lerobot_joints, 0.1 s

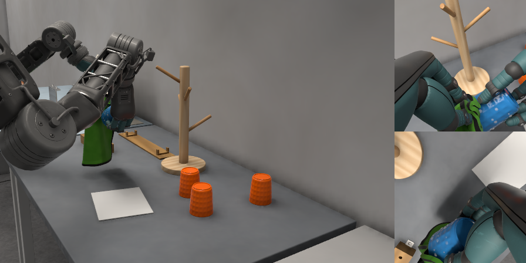R joints 21 28 -31 114 54 -94 138, 453 -56 996, 5 88 -47, 1 -47 -88, 44, tips 15 17 125, 21 77 126, 4 77 126, -13 68 122. L joints 17 16 -40 123 11 -85 52, 455 -2 1022, -1 -34 -94, -100 5 -1, 3, tips 16 -32 124, 22 -50 126, 4 -49 126, -12 -47 122. Torso joints 453. Base. Camera 7 -1094 1262, 55 79 -27, 82 -56 2
{"right_j1.pos": 20.5, "right_j2.pos": 27.8, "right_j3.pos": -31.3, "right_j4.pos": 114.1, "right_j5.pos": 53.9, "right_j6.pos": -94.4, "right_j7.pos": 138.1, "right_grip.pos": 46, "right_thumb_x.pos": 15.1, "right_thumb_y.pos": 17.2, "right_thumb_z.pos": 124.6, "right_index_x.pos": 21.4, "right_index_y.pos": 76.6, "right_index_z.pos": 125.5, "right_middle_x.pos": 3.9, "right_middle_y.pos": 76.5, "right_middle_z.pos": 126.0, "right_ring_x.pos": -12.5, "right_ring_y.pos": 68.3, "right_ring_z.pos": 121.8, "left_j1.pos": 16.7, "left_j2.pos": 16.2, "left_j3.pos": -39.5, "left_j4.pos": 123.4, "left_j5.pos": 10.8, "left_j6.pos": -84.8, "left_j7.pos": 52.1, "left_grip.pos": 3, "left_thumb_x.pos": 15.7, "left_thumb_y.pos": -32.1, "left_thumb_z.pos": 124.3, "left_index_x.pos": 21.9, "left_index_y.pos": -50.4, "left_index_z.pos": 125.7, "left_middle_x.pos": 4.2, "left_middle_y.pos": -49.2, "left_middle_z.pos": 125.5, "left_ring_x.pos": -12.2, "left_ring_y.pos": -46.9, "left_ring_z.pos": 122.0, "t1.pos": 452.8, "forward.pos": 0.0, "left.pos": 0.0, "turn_left.pos": 0.0}

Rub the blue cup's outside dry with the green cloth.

{"right_j1.pos": 20.5, "right_j2.pos": 27.8, "right_j3.pos": -31.3, "right_j4.pos": 114.1, "right_j5.pos": 54.0, "right_j6.pos": -94.3, "right_j7.pos": 138.0, "right_grip.pos": 31, "right_thumb_x.pos": 17.4, "right_thumb_y.pos": 44.7, "right_thumb_z.pos": 118.4, "right_index_x.pos": 20.3, "right_index_y.pos": 58.7, "right_index_z.pos": 121.8, "right_middle_x.pos": 4.6, "right_middle_y.pos": 65.3, "right_middle_z.pos": 123.3, "right_ring_x.pos": -12.5, "right_ring_y.pos": 68.3, "right_ring_z.pos": 121.8, "left_j1.pos": 16.7, "left_j2.pos": 16.1, "left_j3.pos": -39.5, "left_j4.pos": 123.3, "left_j5.pos": 10.9, "left_j6.pos": -84.8, "left_j7.pos": 52.1, "left_grip.pos": 0, "left_thumb_x.pos": 21.4, "left_thumb_y.pos": -77.3, "left_thumb_z.pos": 100.0, "left_index_x.pos": 17.1, "left_index_y.pos": -22.4, "left_index_z.pos": 109.7, "left_middle_x.pos": 5.3, "left_middle_y.pos": -34.8, "left_middle_z.pos": 117.2, "left_ring_x.pos": -12.1, "left_ring_y.pos": -46.7, "left_ring_z.pos": 121.9, "t1.pos": 452.8, "forward.pos": 0.0, "left.pos": 0.0, "turn_left.pos": 0.0}
